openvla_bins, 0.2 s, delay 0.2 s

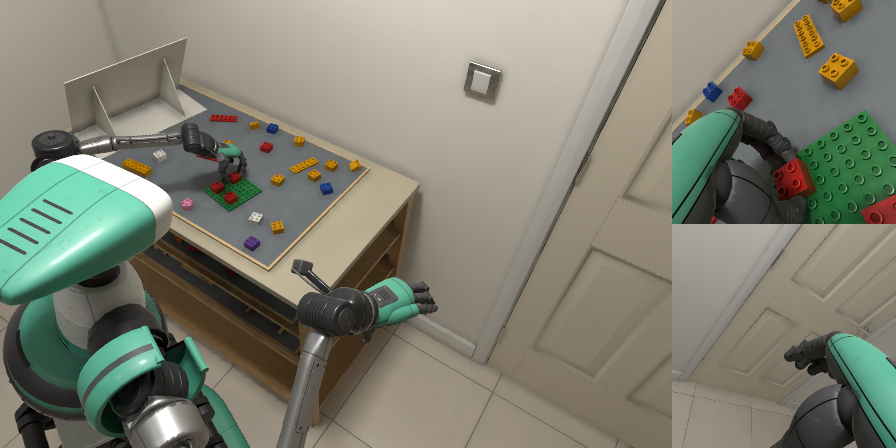R 99 160 871, 20 55 81, 78 -59 20, 96, tips 15 -12 123, 21 106 124, 4 106 125, -13 107 122, -28 104 102. L -318 -152 1558, -2 68 73, -67 53 -51, 30, tips 15 -24 124, 24 -68 125, 7 -69 125, -10 -43 55, -22 -41 51. Base. Camera 1071, 2 -69 -73

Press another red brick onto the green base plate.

128 128 128 128 128 128 255 128 128 128 128 128 128 128 128 128 128 128 128 128 128 128 130 116 119 128 127 127 103 128 129 128 128 126 128 128 125 128 128 129 131 128 129 130 128 128 128
